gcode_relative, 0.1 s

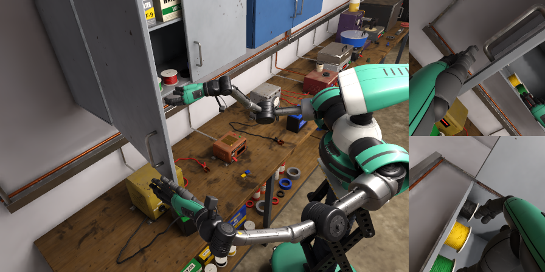R 695 -225 616, 76 -63 -17, 64 77 0, 81, tips 15 -2 124, 23 95 126, 6 95 125, -10 40 66, -21 39 60. L 643 259 607, -11 -99 -2, -99 11 4, 28, tips 56 -104 75, 27 -141 100, 5 -154 102, -17 -145 97, -39 -121 88. Camera 575 848 1197, 1 -80 -60, -100 5 -8

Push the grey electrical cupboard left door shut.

T1 G91 G1 X-0.8 Y-2.9 Z-4.6 A0.6 B0.8 C-0.2 S81.0
T1 M100 (middle) 0.0 -1.1 0.0
T2 G91 G1 X-4.7 Y-3.1 Z0.5 A0.0 B0.0 C0.0 S29.0
